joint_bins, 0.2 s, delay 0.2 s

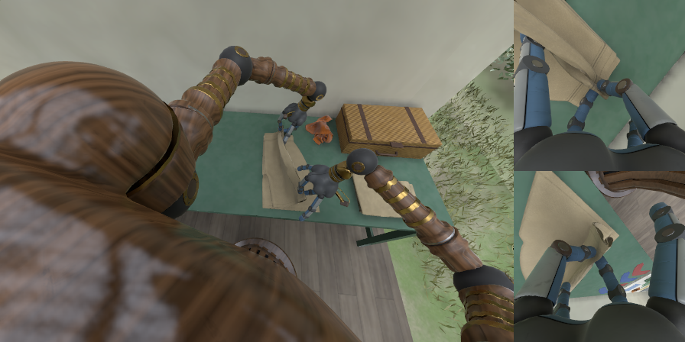R joints 39 55 -95 120 75 -84 -42, 437 64 951, -25 38 -89, -47 76 45, 1, tips 0 -22 176, 116 0 177, 0 -1 176, -116 0 177. L joints 30 85 -118 66 88 -87 -19, 743 351 893, -24 37 -89, -47 76 45, 3, tips 0 7 178, 126 -1 173, 0 -15 178, -127 0 172. Torso joints 415. Base. Head 37 60. Camera 92 41 1642, 39 30 -87, 60 -80 0

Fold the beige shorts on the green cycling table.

137 122 122 120 128 134 114 0 128 128 128 128 128 128 128 128 128 128 128 128 120 123 127 116 126 126 125 0 128 128 128 128 128 128 128 128 128 128 128 128 128 128 128 128 128 128
